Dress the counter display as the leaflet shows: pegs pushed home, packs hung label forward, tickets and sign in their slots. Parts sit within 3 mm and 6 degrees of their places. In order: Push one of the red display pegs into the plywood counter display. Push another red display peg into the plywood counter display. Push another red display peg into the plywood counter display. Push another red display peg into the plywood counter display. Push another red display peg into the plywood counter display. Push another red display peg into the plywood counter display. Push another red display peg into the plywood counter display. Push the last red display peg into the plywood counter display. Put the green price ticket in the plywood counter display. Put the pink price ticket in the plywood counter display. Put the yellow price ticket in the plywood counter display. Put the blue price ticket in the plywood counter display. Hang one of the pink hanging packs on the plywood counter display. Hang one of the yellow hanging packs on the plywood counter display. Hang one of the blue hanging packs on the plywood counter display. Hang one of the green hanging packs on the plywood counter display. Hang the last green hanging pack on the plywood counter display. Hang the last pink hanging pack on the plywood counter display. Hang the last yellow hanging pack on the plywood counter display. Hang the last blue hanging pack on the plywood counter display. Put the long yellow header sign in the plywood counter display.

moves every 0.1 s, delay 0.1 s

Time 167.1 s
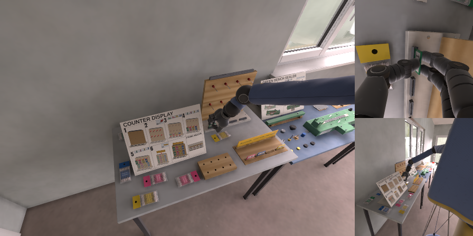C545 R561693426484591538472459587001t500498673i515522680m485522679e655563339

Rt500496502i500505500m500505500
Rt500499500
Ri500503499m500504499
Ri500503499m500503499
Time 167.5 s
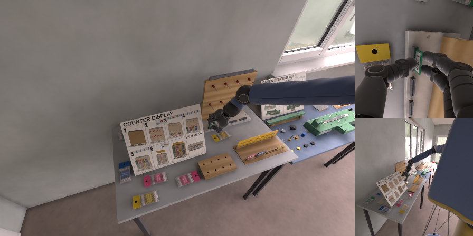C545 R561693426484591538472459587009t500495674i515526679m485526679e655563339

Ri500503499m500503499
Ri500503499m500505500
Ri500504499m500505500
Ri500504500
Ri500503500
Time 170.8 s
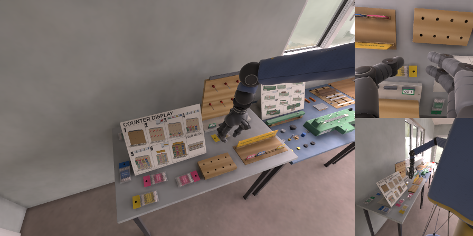C545 R572667384500600500405500469060t500460677i515543678m485543678e655533337

Rt500471500i500528500m500526500
Rt500469499i500530499m500528499
Rt500467499i500526500m500531499
Rt500477500i500519500m500519500
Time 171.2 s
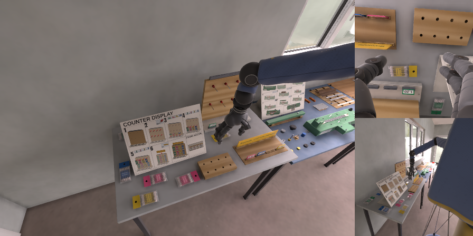C545 R572667384500600500405500469130t500423677i515576679m485576679e655533337

Rt500490501i500505500m500505500
Rt500517501i500490499m500489499
Rt500517499i500490499m500490499
Rt500512498i500491499m500491499
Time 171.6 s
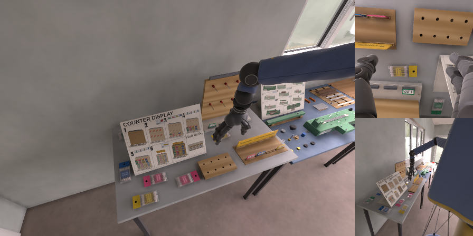C545 R572667384500600500405500469126t500426679i515575679m485575678e655533337

Rt500504498i500489500m500489500
Rt500503499i500488500m500488500
Rt500504500i500488500m500488500
Rt500506500i500489500m500488500
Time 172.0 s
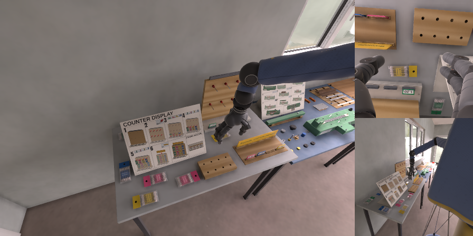C545 R572667384500600500405500469109t500431677i515563678m485563678e655533337

Rt500507500i500488500m500488500
Rt500508500i500488500m500488500
Rt500509500i500488500m500488500
Rt500509500i500488500m500488500
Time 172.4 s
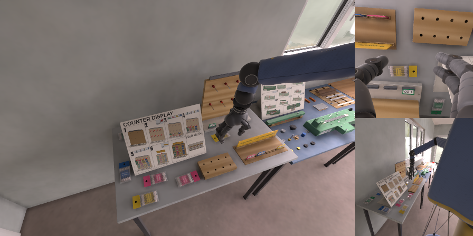C545 R572667384500600500405500469087t500440677i515549678m485549678e655533337

Rt500509500i500488500m500488500
Rt500509500i500488500m500488500
Rt500511500i500488500m500488500
Rt500511500i500488500m500488500
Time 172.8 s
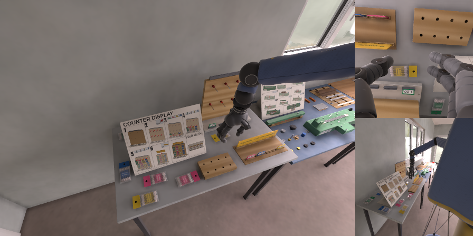C545 R572667384500600500405500469062t500451677i515536678m485535678e655533337

Rt500512500i500487500m500488500
Rt500512500i500488500m500488500
Rt500513500i500494500m500495500
Rt500513500i500495500m500495500
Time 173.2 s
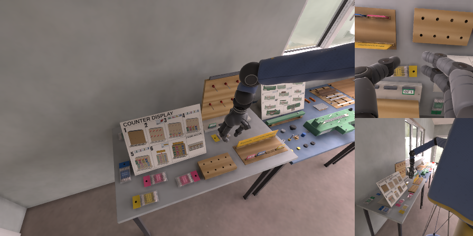C545 R572667384500600500405500469035t500465677i515522678m485522678e655533337

Rt500513500
Rt500502499i500496499m500496499
Rt500501500i500499500m500499500
Rt500503500
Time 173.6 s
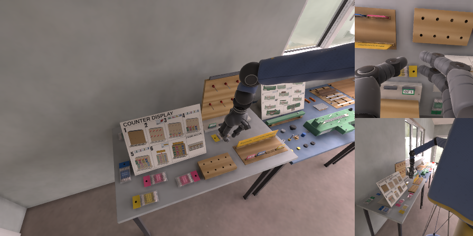C545 R572667384500600500405500469023t500474677i515519678m485520678e655533337

Rt500505500i500501500
hold
hold
hold
R502495497504509501500
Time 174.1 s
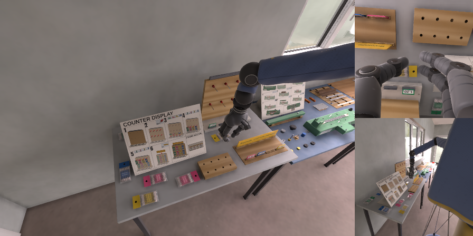C545 R572667384500600500405500469019t500478677i515520678m485520678e655533337

R505493495507520503500
R513496491508527505500e532510468
R521502488509529506500e536515461
R526508486510531508500e540522452
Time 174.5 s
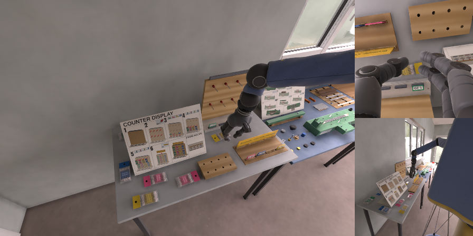C545 R576666382496599510400497499019t500478677i515520678m485520678e667537325

R529512484509531509500e543526444
R532515483508531511500e541529439
R533516482508530512500e540530432
R532517482508530512500e535530428
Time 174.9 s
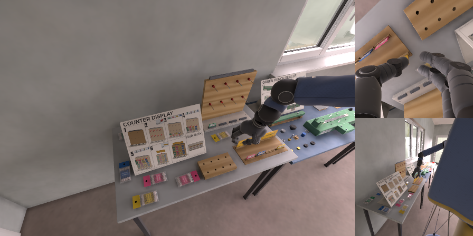C545 R589672376491596525412480543019t500478677i515520678m485520678e684548300

R531518483508530513500e529528428
R528519484507529515500e526525429
R525519486507528516500e520518435
R518518490506525516500
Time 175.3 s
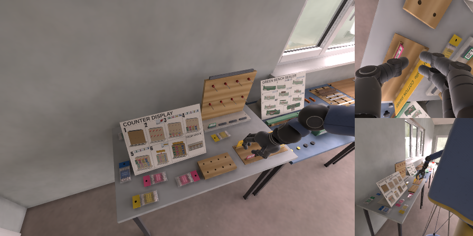C545 R602681370487591540445459573019t500478677i515520678m485520678e694558272

R510516494505521514500
R504513497504513509500
R500509499502505504500
hold
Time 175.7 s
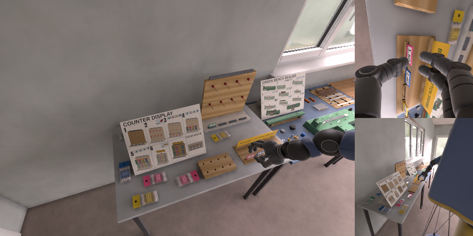C545 R607687368484585549472448581019t500478677i515520678m485520678e695560265

R498500499501500501500
hold
hold
hold
